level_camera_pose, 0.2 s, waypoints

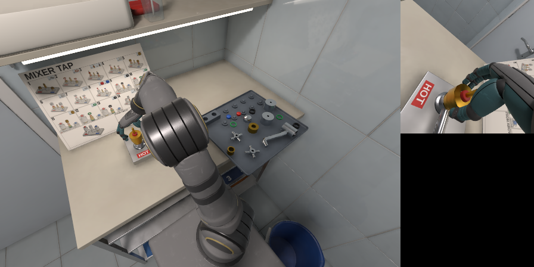R -240 507 419, 1 100 1, -96 1 -28, 48, tips 13 9 105, 20 69 106, 5 70 106. Base. Head -34 50. Camera 591, 0 76 64, 100 0 0
R440627355501600501404501472048t500500500i500500500m500500500 B500500500 E500500

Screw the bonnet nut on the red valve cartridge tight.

R441627355500600500427500431048 E499500
